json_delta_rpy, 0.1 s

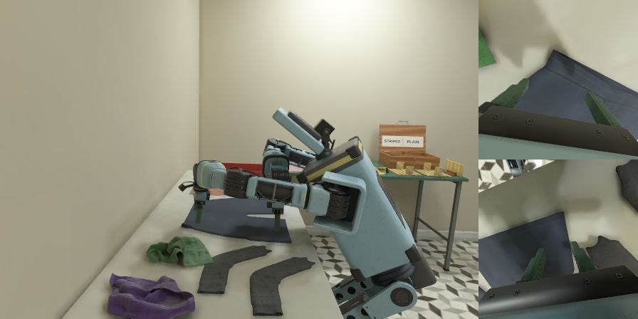R 303 90 69, -1 -1 -100, -22 98 0, 50. L 676 76 60, 16 -7 -98, 49 -86 14, 110. Base. Camera 19 1419 597, 32 -93 -19, -94 -33 3

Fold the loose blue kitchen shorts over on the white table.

{"left": {"position": {"x": 3.7, "y": 5.9, "z": 4.5}, "rotation": {"roll": 2.3, "pitch": -1.0, "yaw": -1.4}}}
